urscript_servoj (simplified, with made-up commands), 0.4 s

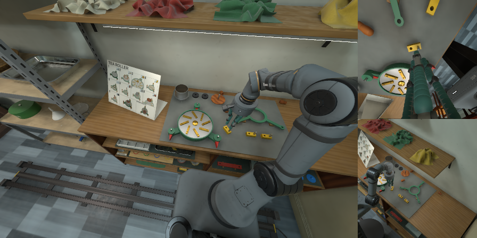R joints 54 -71 11 114 -17 64 25, 442 -42 104, 1 1 -100, -44 -90 -1, 23. Torso joints 690. Base. Camera 12 182 675, 58 11 -81, 18 -98 0
servoj([0.9490, -1.2323, 0.1918, 1.9866, -0.2984, 1.1205, 0.4333])
rq_move(209)
set_torso([0.690])
set_base([0.000, 0.000, 0.0000])

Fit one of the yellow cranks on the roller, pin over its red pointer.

servoj([0.9760, -1.2247, 0.2137, 2.0191, -0.2862, 1.0578, 0.4226])
set_base([0.000, 0.000, 0.0001])
